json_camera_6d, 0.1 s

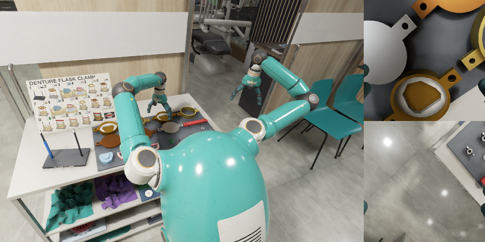R 346 -115 1090, -7 79 61, -96 -23 18, 126, tips 0 -75 146, 12 74 147, -12 74 147. L -136 -43 1217, -8 79 61, -94 -26 23, 124, tips 0 71 145, 12 -70 146, -12 -70 146. Base. Camera 810, 8 -79 -61
{"right": {"position": [0.346, -0.115, 1.090], "rotation": [-0.284, 0.571, -0.770, -0.956, -0.231, 0.181], "gripper": 0.126, "thumb": [0.000, -0.075, 0.146], "index": [0.012, 0.074, 0.147], "middle": [-0.012, 0.074, 0.147]}, "left": {"position": [-0.136, -0.043, 1.217], "rotation": [-0.339, 0.551, -0.763, -0.938, -0.263, 0.227], "gripper": 0.124, "thumb": [0.000, 0.071, 0.145], "index": [0.012, -0.070, 0.146], "middle": [-0.012, -0.070, 0.146]}, "base": [0.000, 0.000, 0.000]}

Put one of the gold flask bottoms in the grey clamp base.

{"right": {"position": [0.346, -0.115, 1.088], "rotation": [-0.284, 0.572, -0.769, -0.956, -0.231, 0.181], "gripper": 0.126, "thumb": [0.000, -0.075, 0.146], "index": [0.012, 0.074, 0.147], "middle": [-0.012, 0.074, 0.147]}, "left": {"position": [-0.136, -0.042, 1.214], "rotation": [-0.339, 0.554, -0.760, -0.938, -0.264, 0.226], "gripper": 0.123, "thumb": [0.000, 0.071, 0.145], "index": [0.012, -0.070, 0.146], "middle": [-0.012, -0.070, 0.146]}, "base": [0.022, -0.007, -0.038]}
